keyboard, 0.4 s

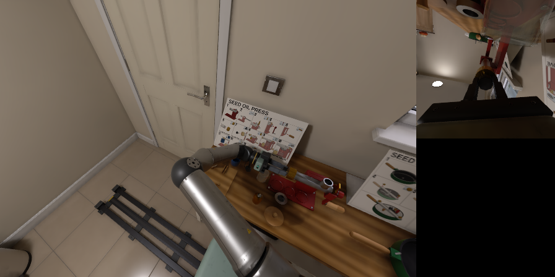R 339 618 348, 86 0 -50, 48 30 82, 30. Base. Head 29 49. Camera 1588, 0 76 66, 100 0 0

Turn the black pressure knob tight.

> d1 r1 i1 z14
